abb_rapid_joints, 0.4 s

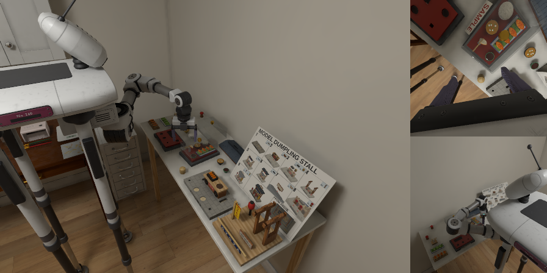R joints -62 103 76 137 71 90 46, 548 -50 157, -1 -1 -100, 84 -54 0, 98. Torso joints 600. Base. Camera 96 -965 862, 44 70 -56, 85 -53 1
MoveAbsJ [-62.2,102.6,75.6,137.1,70.6,90.0,45.8], vmax, fine, tool0;
g_MoveTo 98.1;
Set_torso [599.7];
Set_base [0.0,0.0,0.0];

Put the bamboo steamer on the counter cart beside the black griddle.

MoveAbsJ [-62.3,102.6,75.7,137.0,70.7,90.0,46.0], vmax, fine, tool0;
Set_base [-49.0,-57.4,0.0];
